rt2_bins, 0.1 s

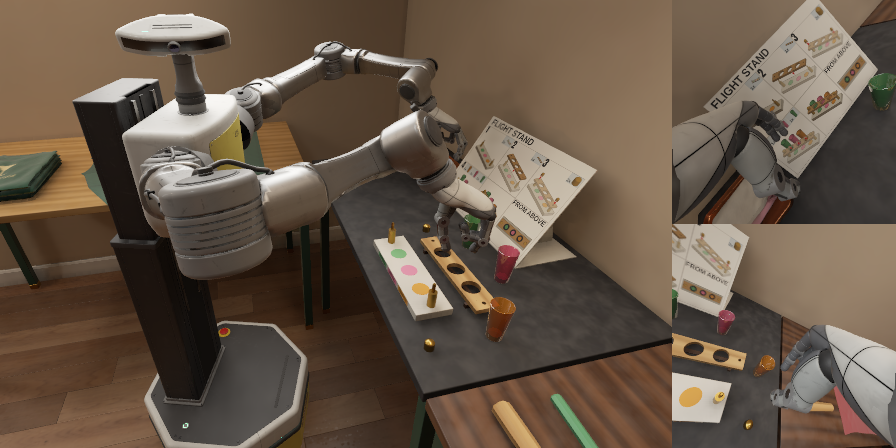R 635 -264 233, 0 0 -100, 100 -1 0, 19, tips 14 26 134, 16 76 135, 7 47 80, -11 44 71. L 686 308 174, 0 0 -100, -100 3 0, 71, tips 11 -7 133, 26 -95 135, 7 -94 135, -11 -44 72. Base. Camera 457 -894 670, -7 84 -54, 100 8 0

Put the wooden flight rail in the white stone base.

0 128 128 128 128 128 128 207 128 128 128 128 128 128 128 128 128 128 128 128 128 128 128 128 128 128 80 128 128 128 128 128 128 128 128 128 128 128 128 118 122 122
